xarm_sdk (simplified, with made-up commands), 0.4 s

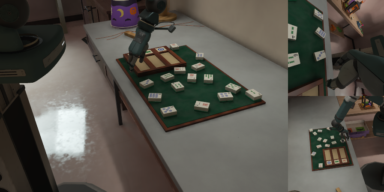R 387 201 950, -19 31 -93, -50 -85 -18, 34, tips 15 13 125, 15 80 126, 6 43 74. Base. Camera 489 -762 1412, -7 84 -53, 100 5 -6
arm.set_servo_cartesian([386.8, 200.6, 950.3, -169.0, 18.3, -27.0])
arm.set_gripper_position(302)
arm.move_thumb(15.3, 12.7, 124.7)
arm.move_index(15.4, 80.2, 125.5)
arm.move_middle(6.0, 43.4, 74.4)
base.move(0.0, 0.0, 0.0)

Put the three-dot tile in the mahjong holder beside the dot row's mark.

arm.set_servo_cartesian([423.6, 150.3, 925.9, -179.7, 12.1, -51.2])
arm.set_gripper_position(303)
arm.move_thumb(15.3, 12.4, 124.9)
arm.move_index(15.2, 80.0, 125.7)
arm.move_middle(6.0, 43.4, 75.1)
base.move(0.2, 0.0, 0.0)
